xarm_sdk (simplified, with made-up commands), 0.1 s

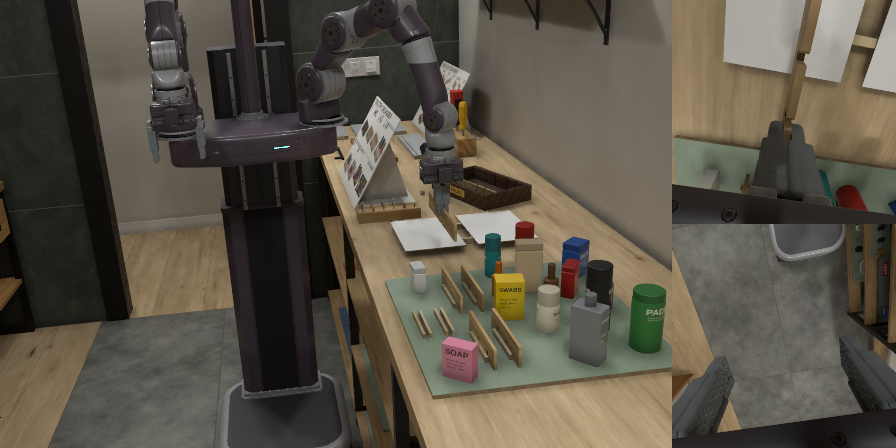R 308 -166 315, 0 0 -100, 0 100 0, 94. L 344 437 133, 0 0 -100, 1 100 0, 5. Base. Camera 1940 48 705, -94 8 -34, 11 99 -7
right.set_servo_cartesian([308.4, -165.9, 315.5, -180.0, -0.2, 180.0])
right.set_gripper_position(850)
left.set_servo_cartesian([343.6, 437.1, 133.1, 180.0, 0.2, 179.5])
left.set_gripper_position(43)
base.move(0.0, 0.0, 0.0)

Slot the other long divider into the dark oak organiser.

right.set_servo_cartesian([307.3, -166.0, 315.8, -179.9, -0.1, 180.0])
left.set_servo_cartesian([297.6, 459.8, 136.7, 180.0, 0.2, 181.1])
left.set_gripper_position(0)
base.move(-0.3, 0.0, 0.0)
